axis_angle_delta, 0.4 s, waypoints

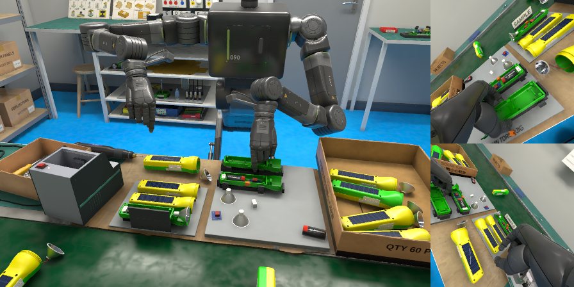R 461 -267 914, 0 0 -100, 91 42 0, 5, tips 15 33 125, 16 61 126, 6 44 74, -10 40 66, -21 39 60. L 440 45 796, -10 1 -100, -99 4 10, 23, tips 15 -20 124, 16 -69 125, 6 -45 62, -10 -43 56, -22 -42 51. Camera 1252 2 1322, -86 -9 -50, -10 99 1

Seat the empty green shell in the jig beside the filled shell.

right position: 0.0 0.0 0.0; gripper: 0.5; thumb: 0.0 0.0 0.0; index: 0.0 0.0 0.0; middle: 0.0 0.0 0.0; little: 0.0 0.0 0.0
left position: 0.0 0.0 -0.7; gripper: 0.7; thumb: 0.1 -1.7 -0.4; index: 0.2 1.7 -0.5; middle: 0.0 0.1 0.1; ring: 0.0 0.0 0.0; little: 0.0 0.0 0.0
